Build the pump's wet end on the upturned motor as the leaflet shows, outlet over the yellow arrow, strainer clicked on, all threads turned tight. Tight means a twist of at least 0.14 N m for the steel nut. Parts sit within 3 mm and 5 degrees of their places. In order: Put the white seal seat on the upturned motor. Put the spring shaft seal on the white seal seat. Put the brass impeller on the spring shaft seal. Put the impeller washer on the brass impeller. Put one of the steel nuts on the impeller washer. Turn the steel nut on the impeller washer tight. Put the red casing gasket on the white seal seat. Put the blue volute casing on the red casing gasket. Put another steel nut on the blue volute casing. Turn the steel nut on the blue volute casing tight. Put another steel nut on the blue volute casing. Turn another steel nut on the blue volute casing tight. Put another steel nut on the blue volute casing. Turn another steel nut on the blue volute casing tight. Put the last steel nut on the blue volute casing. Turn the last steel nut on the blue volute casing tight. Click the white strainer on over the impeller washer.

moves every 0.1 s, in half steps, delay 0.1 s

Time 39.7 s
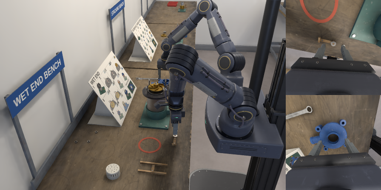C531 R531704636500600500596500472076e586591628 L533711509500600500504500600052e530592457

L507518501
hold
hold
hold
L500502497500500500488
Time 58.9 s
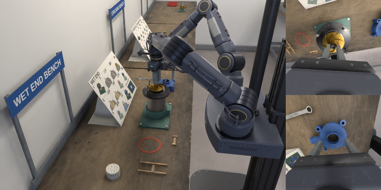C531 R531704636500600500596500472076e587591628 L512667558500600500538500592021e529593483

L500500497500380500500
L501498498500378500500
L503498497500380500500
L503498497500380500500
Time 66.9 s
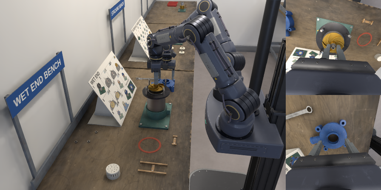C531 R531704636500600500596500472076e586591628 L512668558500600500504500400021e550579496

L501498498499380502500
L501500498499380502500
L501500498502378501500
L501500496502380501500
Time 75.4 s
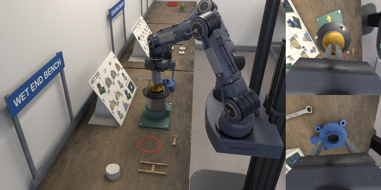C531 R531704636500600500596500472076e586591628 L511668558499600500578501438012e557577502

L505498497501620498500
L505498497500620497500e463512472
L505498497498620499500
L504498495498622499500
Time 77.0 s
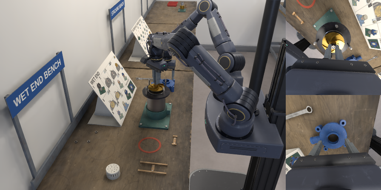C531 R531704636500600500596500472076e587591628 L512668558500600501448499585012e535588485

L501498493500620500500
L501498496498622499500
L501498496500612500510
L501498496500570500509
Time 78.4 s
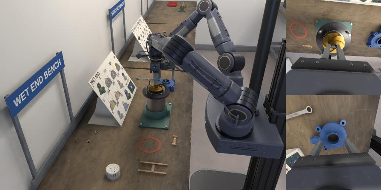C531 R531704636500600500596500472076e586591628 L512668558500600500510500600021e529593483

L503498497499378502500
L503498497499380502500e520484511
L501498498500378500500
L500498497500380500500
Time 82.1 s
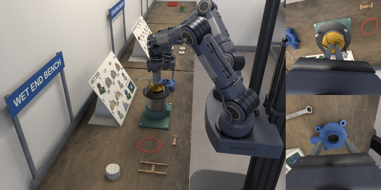C531 R531704636500600500596500472076e587591628 L511668558499600501450500414012e547580493

L505500494498620499500
L505500494498622499500
L504500493498622499500
L504500493498624499500
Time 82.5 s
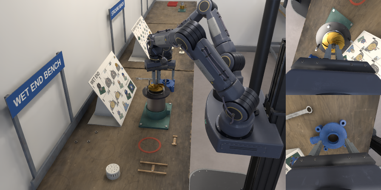C531 R531704636500600500596500472076e587591628 L512668558500600501402500481012e541583490

L504500493497620500500e468524482
L504500493499620502500
L501500493500620500500
L501500493498622499500
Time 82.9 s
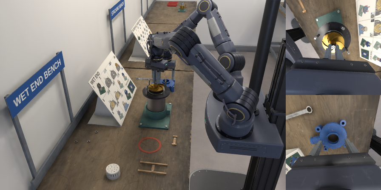C531 R531704636500600500596500472076e587591628 L512668558499600501423499564012e535587486

L501500493498620499500
L499500494500620500500
L499500494500620500500
L501500496499612502509
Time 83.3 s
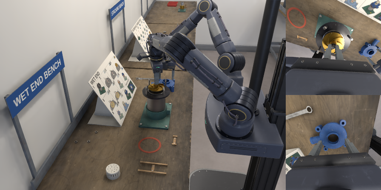C531 R531704636500600500596500472076e587591628 L512668558500600500500500600012e530592483

L501500496500570500500
L501498496500528500500
hold
hold
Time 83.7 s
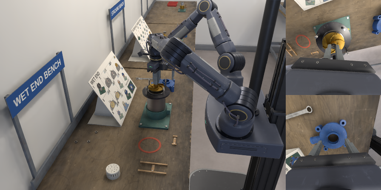C531 R531704636500600500596500472076e586591628 L512668558500600500551500586021e528595482

L501500498
hold
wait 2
L501498498500452500500
L501498498500404500500
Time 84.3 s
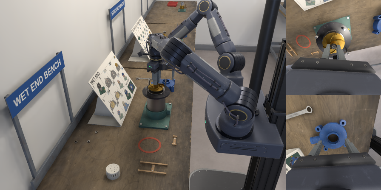C531 R531704636500600500596500472076e586591628 L512669558500600500549500587021e528595482

L501498498502382501500e519480508
L503498497502380501500
L503498497500378500500
L503498497500382500500
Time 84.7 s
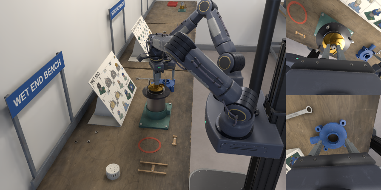C531 R531704636500600500596500472076e587591628 L512668558500600500466500594021e532591484

L501498498500382500500
L501498498500378500500
L501498498500380500500
L503498497500380500500
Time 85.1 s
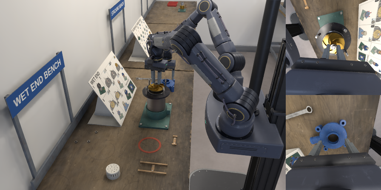C531 R531704636500600500596500472076e587591628 L512669558500600500406500535021e537586487

L503498497500380500500
L503498497500380500500e520488514
L501498498500382500500
L500498497500380500500
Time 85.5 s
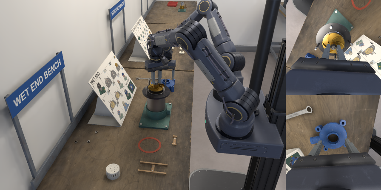C531 R531704636500600500596500472076e586591628 L512668558500600500413500450021e542583490

L501498498500382500500
L503500497500380500500
L503500497500378500500
L501498496500378500500
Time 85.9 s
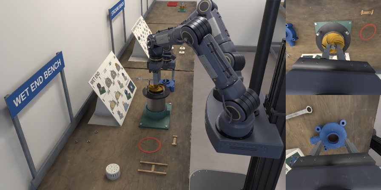C531 R531704636500600500596500472076e586591628 L512669558500600500481500402021e548580494

L501498498500378500500
L501498498499382502500
L503498497499382502500
L503498497502380501500
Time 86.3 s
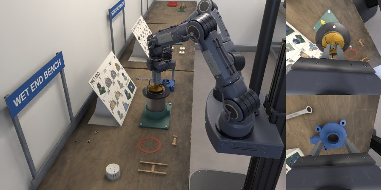C531 R531704636500600500596500472076e586591628 L512668558500600500564500423021e554578499

L503500497502382501500
L501500498500388500479
L501498498500428500500
hold
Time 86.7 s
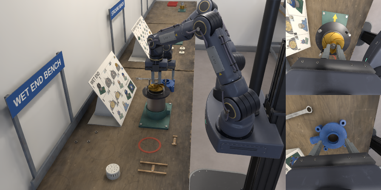C531 R531704636500600500596500472076e586591628 L512668558500600500600500494021e560577504

L501498496500496500500
hold
hold
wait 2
L503500497500548500500
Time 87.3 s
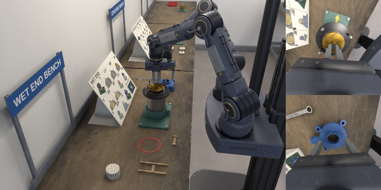C531 R531704636500600500596500472076e586591628 L512668558500600500600500499012e561577505

L503500497500594500500
L503500497500616500500
L503500497500616500500
L504500495500616500500
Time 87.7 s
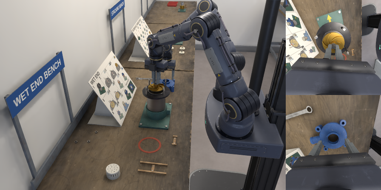C531 R531704636500600500596500472076e586591628 L511668558500600500580500440012e557577502

L505500497500618500500
L505500497498620499500e463512475
L505500497498620499500
L504500495498618499500
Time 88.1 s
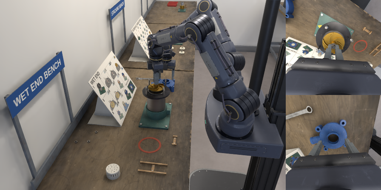C531 R531704636500600500596500472076e587591628 L511668558499600500508500400012e551579497

L505500494498616499500
L505500494498618499500
L505500494498618499500
L505500494498616499500
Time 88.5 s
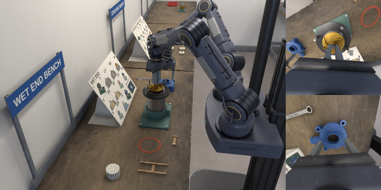C531 R531704636500600500596500472076e587591628 L511668558499600501431500428012e545581492

L505500494498616499500
L504500493498616499500
L504500493498618499500
L504500493497618500500
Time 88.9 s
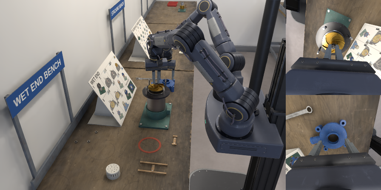C531 R531704636500600500596500472076e587591628 L512669558500600501400500503012e540584489

L504500493497618500500
L502500494500616500500
L502500494500618500500
L501500493499616502500
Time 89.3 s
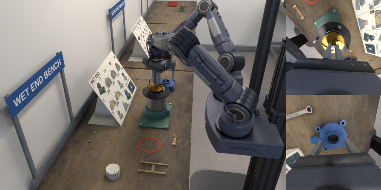C531 R531704636500600500596500472076e587591628 L512669558500600501435499576012e535588486

L501500493499618502500e470528489
L501500496500616500500
L501500496500614500500
L501500496500594500500
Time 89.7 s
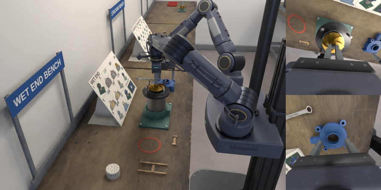C531 R531704636500600500596500472076e587591628 L512669558500600501514499599012e530592483

L501500496500564500500
L501498498500480500500
hold
hold
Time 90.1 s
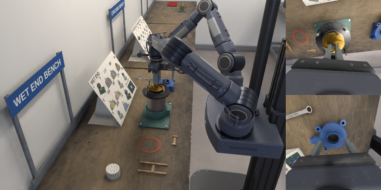C531 R531704636500600500596500472076e586591628 L512669558500600500531500595012e528594482

hold
hold
L501498498500508500500
L501498498500518500500
L501498498502524501500
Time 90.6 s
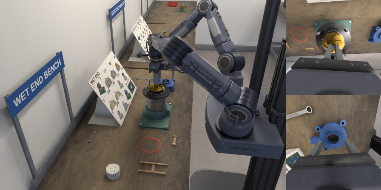C531 R531704636500600500596500472076e586591628 L512669558500600500533500595012e528594483

L501498498502524501500
L501498498502516501500
hold
hold
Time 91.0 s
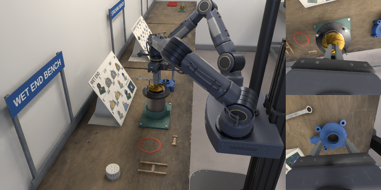C531 R531704636500600500596500472076e586591628 L512669558500600500544500590012e528595482

L501498498500502500513
hold
hold
hold
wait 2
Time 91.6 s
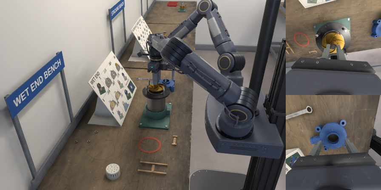C531 R531704636500600500596500472076e587591628 L512669558500600500544500590025e528595482

hold
hold
L501478493500500500540
L499456486500498500540
L492450465500494500540
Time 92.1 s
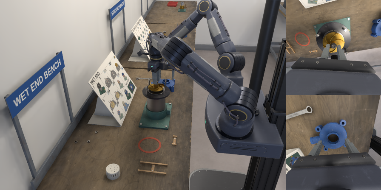C531 R531704636500600500596500472076e587591628 L512666557500600500545500590025e528594482

L486464442500488500540
L477482414500482500540
L471500396500478500540
L468520385500476500540
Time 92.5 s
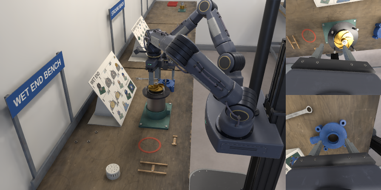C531 R531704636500600500596500472076e586591628 L508660544500600500535500594071e532589472

L468536388500476500532e515496419
L469552389500476500500e511504426
L471562396500476500500
L474572403500476500500
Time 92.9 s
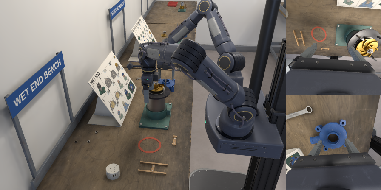C531 R531704636500600500596500472076e587591628 L501669521500600501519499598110e535587455

L476582413500476500500
L480592424500476500500
L482602434500476500500
L486604447500478500500
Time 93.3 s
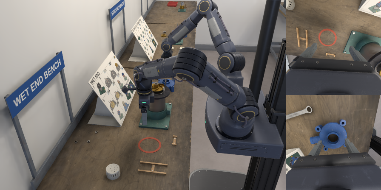C531 R531704636500600500596500472076e587591628 L496687503500600501501499600110e535591446

L489610457500478500500
L494600472499480502500
L498588483499482502500
L499564492499486502500
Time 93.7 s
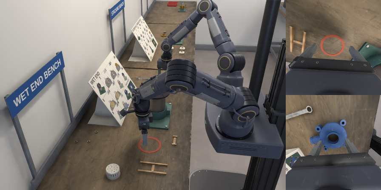C531 R531704636500600500596500472076e587591628 L494709496500600500485500599110e528600445

L499544494500490500500
L501522498
hold
hold
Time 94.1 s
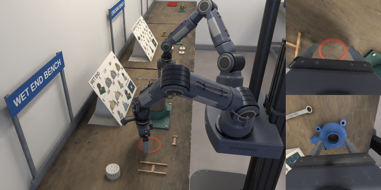C531 R531704636500600500596500472076e587591628 L493718495500600500479500598110e524605447

hold
hold
hold
L500498500
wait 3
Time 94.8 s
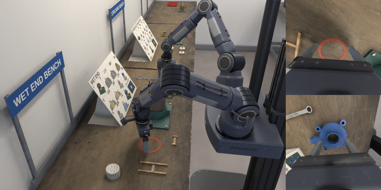C531 R531704636500600500596500472076e587591628 L493717495500600500479500598110e524605447

L501502498
L501506498
L501510498
L501510498
L501510498
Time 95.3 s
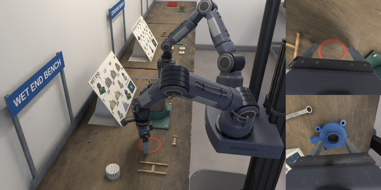C531 R531704636500600500596500472076e587591628 L493719495500600500479500598110e523606447

L501510498
L501510498
L501508498
L500504500
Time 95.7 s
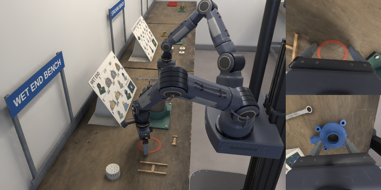C531 R531704636500600500596500472076e587591628 L493721495500600500479500598110e522607447

L500504500
L501500498
hold
hold
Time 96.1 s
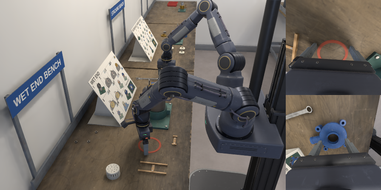C531 R531704636500600500596500472076e587591628 L493721495500600500479500598110e522607448

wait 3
L506500499
L512500502500500503500
L516500503
L517502504
L517502501
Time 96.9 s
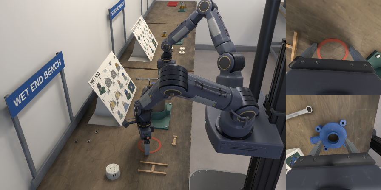C531 R531704636500600500596500472076e587591628 L495721495499600500479500598110e523606448

L517502501
hold
hold
hold
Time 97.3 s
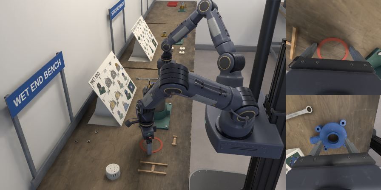C531 R531704636500600500596500472076e587591628 L497721496499600500479500598110e523605449

hold
L503502500501500498497
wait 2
L503502500500498500509
hold
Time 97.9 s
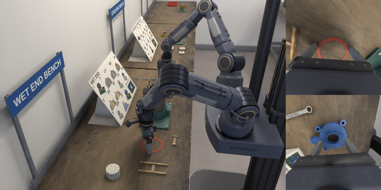C531 R531704636500600500596500472076e587591628 L497721496500600500480500598110e523605449

L501502498500500500497
L501502498500500500496
L501502498500500500509
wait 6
L503472500500502500504
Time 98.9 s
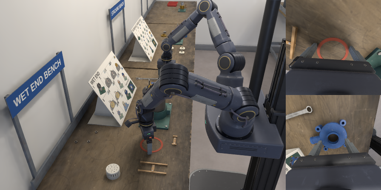C531 R531704636500600500596500472076e587591628 L497721496500600500479500598109e523605449

L502442501
L502406507502508501500
L504388514500512500500
L504378527500514500500
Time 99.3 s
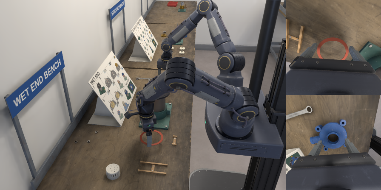C531 R531704636500600500596500472076e587591628 L498708497499600500483500599108e528599447

L507376539500514500500
L509382552500514500500
L511386566500514500500
L512398580498516499500
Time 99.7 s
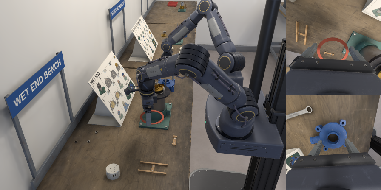C531 R531704636500600500596500472076e587591628 L499682506499600500493500600108e537588447

L514406590500516500500
L515424598500514500500
L516436609500514500500
L516458619500514500500
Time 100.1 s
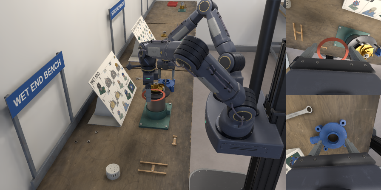C531 R531704636500600500596500472076e586591628 L502664526499600500504500600108e537585456

L518474623500514500500
L518498611500514500500
L516514596502512501500e474534579
L510522570503508500500
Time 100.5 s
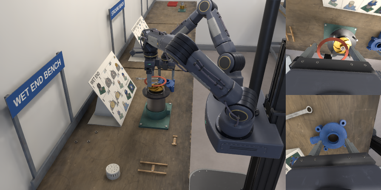C531 R531704636500600500596500472076e586591628 L505660550500600499514501599109e532589475

L507520545503506500500
L505510519
L502502504
hold
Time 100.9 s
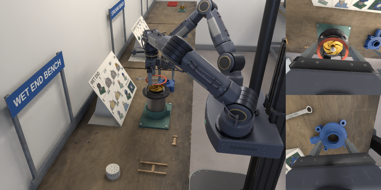C531 R531704636500600500596500472076e586591628 L506664559500600500518500598108e529594484

hold
hold
L503510497
L503520497
L503522497
